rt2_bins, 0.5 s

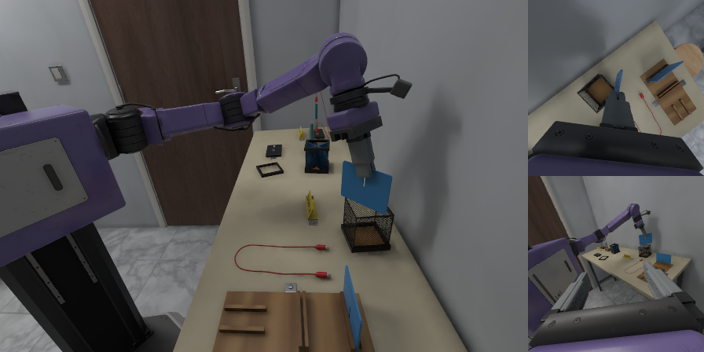R 352 -173 300, 2 100 -7, 100 -3 -4, 94. L 604 456 207, 33 -8 -94, -21 -98 1, 2. Base. Camera 749 7 444, -60 65 -47, 76 64 -9

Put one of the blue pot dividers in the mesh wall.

0 128 128 128 128 128 128 0 129 144 116 129 127 139 247 128 128 128
